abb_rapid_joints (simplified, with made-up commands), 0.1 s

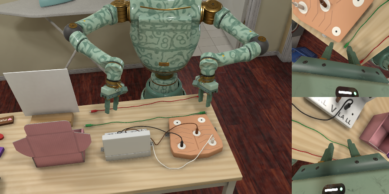R joints 101 42 -105 100 95 -87 31, 563 -236 114, 30 -11 -95, 79 -53 32, 44. L joints 82 47 -80 113 103 -106 43, 486 203 111, 17 0 -99, -80 -58 -13, 44. Torso joints 298. Base. Camera 1572 27 1080, -75 -7 -66, -8 100 -2
T_ROB_R: MoveAbsJ [101.4,42.5,-105.5,100.1,95.2,-86.7,30.9], v10, fine, tool0;
T_ROB_R: g_MoveTo 44.3;
T_ROB_L: MoveAbsJ [82.1,47.2,-80.5,112.5,103.1,-105.5,43.4], v10, fine, tool0;
T_ROB_L: g_MoveTo 43.6;
Set_torso [298.1];
Set_base [0.0,0.0,0.0];

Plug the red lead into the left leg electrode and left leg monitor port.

T_ROB_R: MoveAbsJ [103.1,41.9,-109.0,101.1,98.9,-95.0,25.0], v200, fine, tool0;
T_ROB_L: MoveAbsJ [87.5,42.9,-88.3,114.1,112.9,-116.8,51.6], v400, fine, tool0;
Set_base [0.0,0.1,0.0];
